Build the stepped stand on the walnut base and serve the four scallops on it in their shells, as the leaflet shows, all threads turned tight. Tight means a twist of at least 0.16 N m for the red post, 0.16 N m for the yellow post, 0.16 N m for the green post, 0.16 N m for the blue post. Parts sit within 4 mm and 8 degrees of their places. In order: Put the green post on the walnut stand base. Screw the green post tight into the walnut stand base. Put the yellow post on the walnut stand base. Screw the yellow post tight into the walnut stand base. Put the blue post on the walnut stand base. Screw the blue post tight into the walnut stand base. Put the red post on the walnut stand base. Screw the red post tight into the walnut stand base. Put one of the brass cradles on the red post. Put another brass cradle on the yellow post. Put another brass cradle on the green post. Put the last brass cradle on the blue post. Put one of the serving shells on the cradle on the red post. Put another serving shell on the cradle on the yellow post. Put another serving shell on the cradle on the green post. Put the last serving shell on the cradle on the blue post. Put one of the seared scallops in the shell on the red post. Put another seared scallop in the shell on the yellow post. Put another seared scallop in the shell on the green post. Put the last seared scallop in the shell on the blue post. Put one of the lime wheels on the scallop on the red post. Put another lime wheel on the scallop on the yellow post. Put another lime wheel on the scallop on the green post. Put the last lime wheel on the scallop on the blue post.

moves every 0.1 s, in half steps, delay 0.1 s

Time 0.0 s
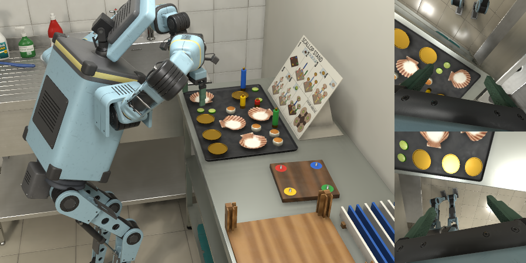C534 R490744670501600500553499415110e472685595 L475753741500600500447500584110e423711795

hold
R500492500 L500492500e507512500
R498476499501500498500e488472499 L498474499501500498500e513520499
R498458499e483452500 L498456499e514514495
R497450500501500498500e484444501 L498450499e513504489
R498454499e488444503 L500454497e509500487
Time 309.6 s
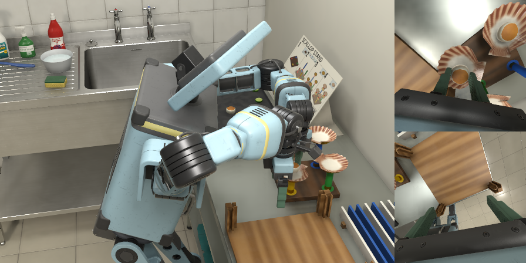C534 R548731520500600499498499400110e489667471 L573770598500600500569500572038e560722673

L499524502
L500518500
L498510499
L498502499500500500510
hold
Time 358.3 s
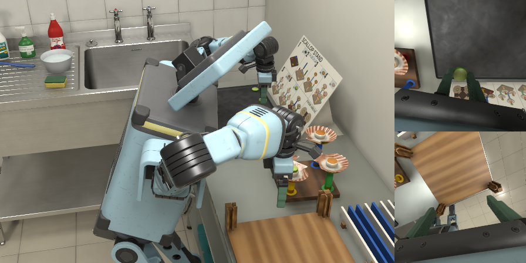C534 R548731520500600499498499400110e489667471 L557756685500600500503500600030e501726735

L556494410e604498452
L554496408e596488446
L552500409e586478444
L552500409e579472439
L552500409500500500500e573468434
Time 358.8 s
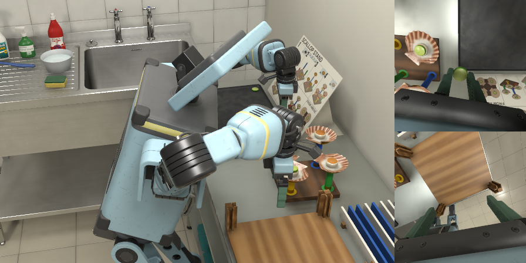C534 R548732520500600499498499400110e489667471 L573755660500600500503500600030e529725721

L553498407e569468429
L552500409e564478426
L553502407
L552498409
L553502407
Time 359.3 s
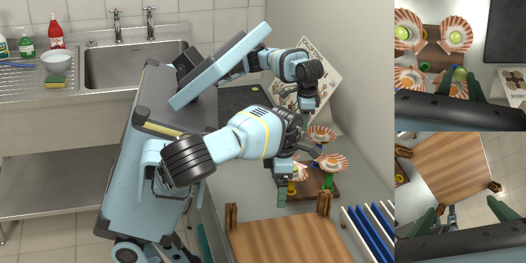C534 R548731520500600499498499400110e489668471 L587755635500600500503500600030e548718701

L553500407
L552500409
L552506409e530492405
L550512415e522492405
L537520436
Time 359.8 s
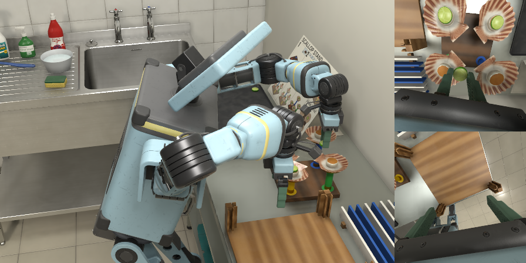C534 R548732520500600499498499400110e489668471 L601756610499600500503500600030e559717674

L525526459500500497500
L512522484
L505506496
L500500500
hold
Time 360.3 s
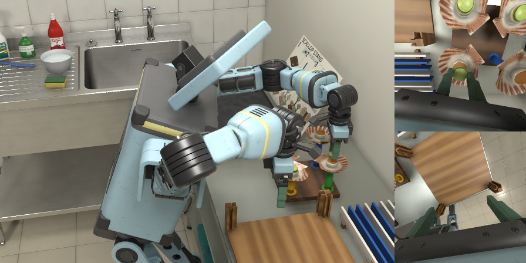C534 R548731520500600499498499400110e489667471 L606760602500600500503500600030e561718663

L500502500
L500512500
L497520500
L497520500
L500514500
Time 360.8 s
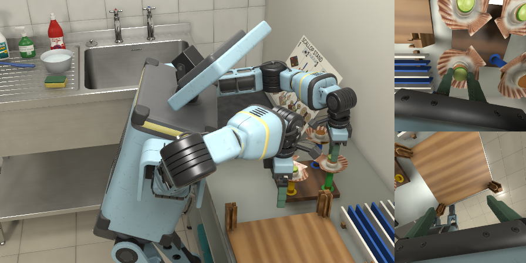C534 R548731520500600499498499400110e489667471 L605763602500600500503500600030e561719663

L500508500
L500504500500500500510
hold
hold
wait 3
L499478502
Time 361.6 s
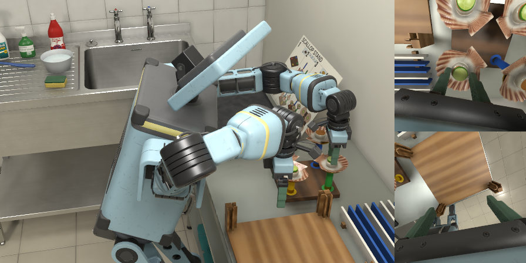C534 R548731520500600499498499400110e489667471 L605765602500600500503500600040e562720664

L497456508
L491444533500502500500
L483448564
L478462591500504500500e480482585
L475478606500508500500e472490596
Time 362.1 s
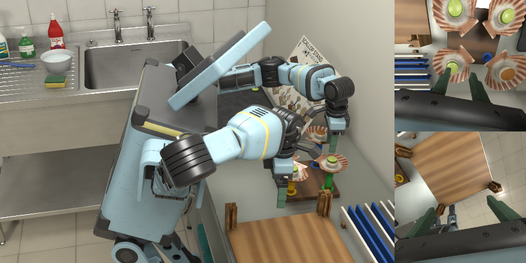C534 R548731520500600499498499400110e489667471 L603754609500600500504500600040e560716670

L473492609500512503500e466504597
L474496607499514502500e460510595
L472508606500516503500e458516588
L474504607500518500500e452512583
L473510609500520500500e445514582
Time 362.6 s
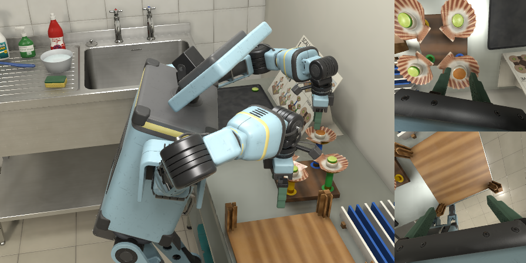C534 R548731520500600499498499400110e489668471 L596752638500600500515500599040e550717696

L473514609500518500500e438512578
L474516607502518501500
L474516607502520501500
L472522606502520501500
L474520607500518500500
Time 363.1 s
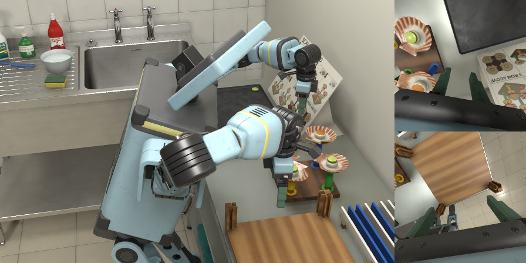C534 R548732520500600499498499400110e489667471 L589756667500600500533500594040e534721717

L475520606500518500500
L474524607500518500500
L473524604500520500500
L475524603500520500500
L475524606501518498500
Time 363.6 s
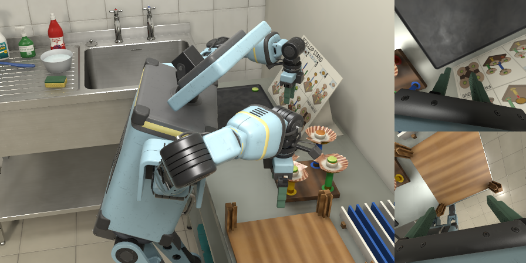C534 R548731520500600499498499400110e489667471 L581762696500600499549501587040e515725730

L474526607503518500500
L472528606502520501500
L473528604500520500500
L475526606501518498500
L475526606501518498500
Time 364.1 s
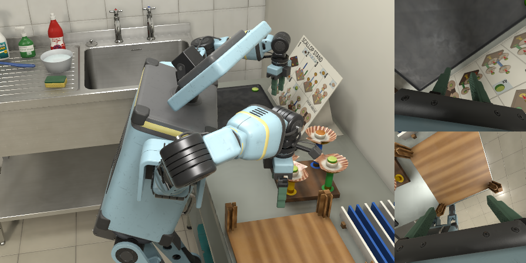C534 R548731520500600499498499400110e489667471 L574769725500600500564501577040e499727735

L473526604500520500500
L473526604502520501500
L474526607503518500500
L475528606501516498500
L475528603501514498500
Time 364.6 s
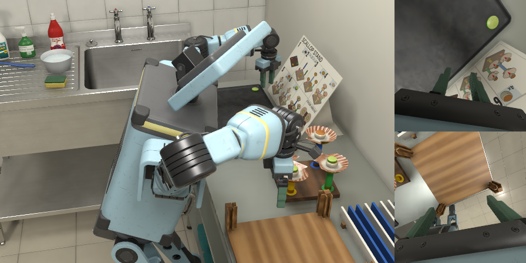C534 R548731520500600499498499400110e489667471 L567775751500600500576501565040e492727737

L475532603503512500500
L476542597503508500500
L479554586502506501500e538508493
L486556559
L495548534
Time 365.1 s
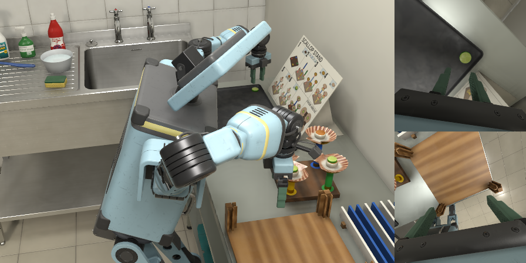C534 R548731520500600499498499400110e489667471 L559787780500600499582501557040e498729735

L499532512
hold
hold
hold
hold
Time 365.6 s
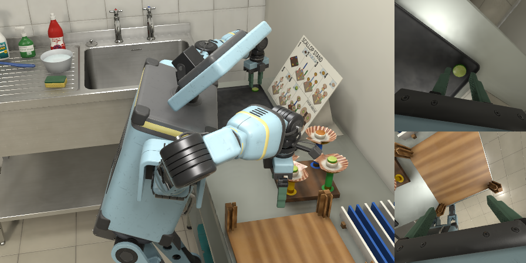C534 R548731520500600499498499400110e489667471 L558793785500600500583500556040e501731734

L501506498
L501510498
L500512497
L500510497
L500510497
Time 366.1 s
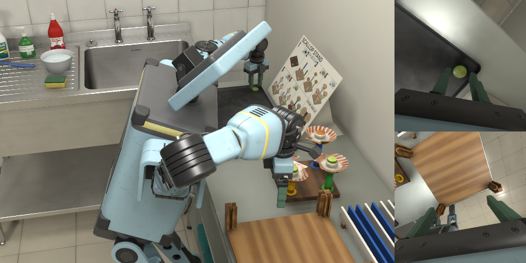C534 R548731520500600499498499400110e489667471 L559796784500600500583500556040e501731734

L501512498
L500512500
L500512500
L500508500
hold
